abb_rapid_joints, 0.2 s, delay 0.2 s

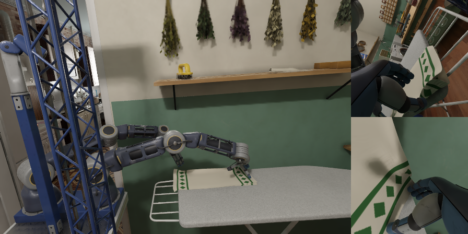R joints 80 71 -13 41 62 52 -119, 378 -869 901, 0 -42 -91, 100 -5 3, 70, tips 13 -2 105, 18 80 105, 3 80 105, -10 81 102. L joints -39 76 56 43 0 69 -111, 445 -494 945, -13 -35 -93, 94 26 -23, 43, tips 12 -12 104, 18 -67 105, 4 -67 105, -10 -67 102. Torso joints 533. Camera -562 -507 1470, 97 1 -24, -1 -100 -7
T_ROB_R: MoveAbsJ [79.9,71.0,-12.5,41.2,61.8,52.2,-119.3], vmax, fine, tool0;
T_ROB_R: g_MoveTo 69.6;
T_ROB_R: Set_thumb [12.8,-2.1,104.6];
T_ROB_R: Set_index [17.7,80.2,105.2];
T_ROB_R: Set_middle [2.9,80.0,105.3];
T_ROB_R: Set_ring [-10.4,80.7,102.2];
T_ROB_L: MoveAbsJ [-39.1,75.9,55.7,43.1,-0.2,69.3,-110.6], vmax, fine, tool0;
T_ROB_L: g_MoveTo 42.5;
T_ROB_L: Set_thumb [12.3,-11.5,104.5];
T_ROB_L: Set_index [17.7,-66.6,105.1];
T_ROB_L: Set_middle [3.6,-66.7,105.3];
T_ROB_L: Set_ring [-10.4,-66.9,101.8];
Set_torso [533.2];

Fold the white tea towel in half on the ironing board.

T_ROB_R: MoveAbsJ [80.0,71.4,-12.3,41.1,61.9,51.9,-119.6], vmax, fine, tool0;
T_ROB_R: g_MoveTo 69.3;
T_ROB_R: Set_thumb [12.9,-2.0,104.6];
T_ROB_R: Set_index [17.6,80.4,105.2];
T_ROB_R: Set_middle [3.0,80.2,105.3];
T_ROB_R: Set_ring [-10.3,80.9,102.2];
T_ROB_L: g_MoveTo 42.6;
T_ROB_L: Set_thumb [12.0,-11.0,104.4];
T_ROB_L: Set_index [17.6,-67.2,105.3];
T_ROB_L: Set_middle [3.6,-66.9,105.4];
T_ROB_L: Set_ring [-10.3,-66.9,101.8];
